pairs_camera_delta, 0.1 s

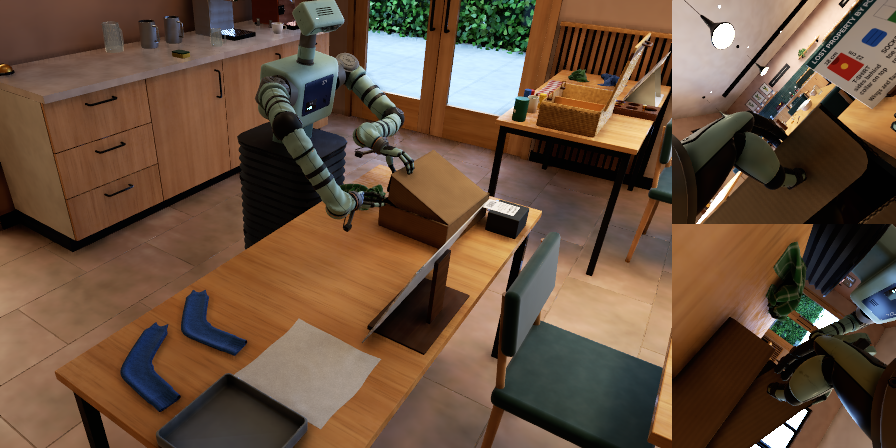R 152 -74 1829, 95 13 29, -19 -50 85, 14, tips 13 26 104, 18 53 105, 4 53 105. L 234 -177 1879, 41 90 12, -66 21 72, 40, tips 13 -13 104, 18 -65 105, 3 -66 105. Base. Camera 968, 2 -87 -50

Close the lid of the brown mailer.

R: position x=+0 y=+0 z=+0 grip=-1 thumb thumb_x=+0 thumb_y=+0 thumb_z=+0 index index_x=+0 index_y=+0 index_z=+0 middle middle_x=+0 middle_y=+0 middle_z=+0 | L: position x=+0 y=+5 z=+3 rotation rx=-0.9 ry=+0.5 rz=-1.0 grip=-15 thumb thumb_x=+0 thumb_y=-6 thumb_z=+0 index index_x=+0 index_y=+4 index_z=-1 middle middle_x=+0 middle_y=+3 middle_z=-1 | base forward=+0 left=+0 turn_left=+0.0
